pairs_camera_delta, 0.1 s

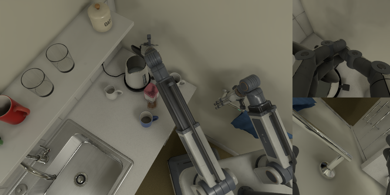R 465 29 1127, 0 38 92, -97 21 -8, 126, tips 0 -75 146, 12 74 147, -12 74 147. L 12 -282 1095, -8 -47 88, 100 -9 4, 0, tips 0 5 144, 12 -1 145, -12 -1 146. Camera 2137, 0 -38 -93

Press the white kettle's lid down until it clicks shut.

R: rotation rx=+0.1 ry=+0.0 rz=+0.0 | L: position x=-17 y=+30 z=-2 rotation rx=-0.1 ry=+0.0 rz=+0.0 thumb thumb_x=+0 thumb_y=-15 thumb_z=-8 index index_x=+0 index_y=+12 index_z=-6 middle middle_x=+0 middle_y=+12 middle_z=-6
